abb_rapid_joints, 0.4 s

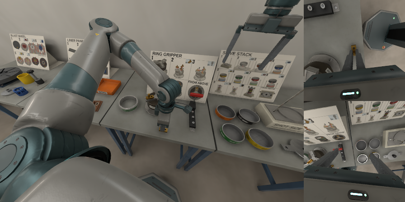R joints 120 14 -107 60 -60 97 -136, 703 -96 313, 0 0 -100, 0 -100 0, 128. L joints 107 31 -114 139 88 -69 32, 392 124 30, 0 0 -100, -96 -29 0, 11. Torso joints 616. Base. Camera 126 40 522, 60 34 -72, 49 -87 0
T_ROB_R: MoveAbsJ [120.3,13.5,-106.6,60.5,-60.4,97.2,-135.5], vmax, fine, tool0;
T_ROB_R: g_MoveTo 128.0;
T_ROB_L: MoveAbsJ [107.0,31.1,-114.1,139.4,87.9,-69.5,32.4], vmax, fine, tool0;
T_ROB_L: g_MoveTo 11.1;
Set_torso [615.7];
Set_base [0.0,0.0,0.0];

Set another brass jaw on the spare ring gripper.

T_ROB_R: MoveAbsJ [120.3,13.5,-106.6,60.5,-60.4,97.1,-135.5], vmax, fine, tool0;
T_ROB_L: MoveAbsJ [108.9,31.7,-112.8,139.6,90.8,-70.0,26.9], vmax, fine, tool0;
T_ROB_L: g_MoveTo 0.1;
